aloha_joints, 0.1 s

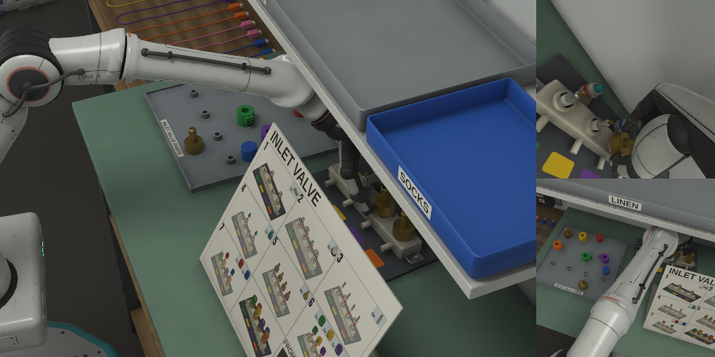R joints 3 29 79 -35 35 -11, 820 -98 67, 9 -42 -90, 99 15 2, 25, tips 22 34 177, 21 100 178, 9 61 103, -14 57 91, -31 56 82. Torso joints 320. Base. Camera 407 -1131 1130, 14 72 -68, 98 -22 -3
[0.046, 0.508, 1.379, -0.603, 0.619, -0.201, 0.18, 0.022, 0.034, 0.177, 0.021, 0.100, 0.178, 0.009, 0.061, 0.103, -0.014, 0.057, 0.091, -0.031, 0.056, 0.082, 0.320, 0.000, 0.000, 0.000]

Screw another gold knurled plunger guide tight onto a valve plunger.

[0.047, 0.507, 1.380, -0.600, 0.618, -0.199, 0.17, 0.022, 0.037, 0.177, 0.021, 0.097, 0.178, 0.009, 0.062, 0.105, -0.014, 0.057, 0.093, -0.030, 0.056, 0.084, 0.320, 0.000, 0.000, 0.000]
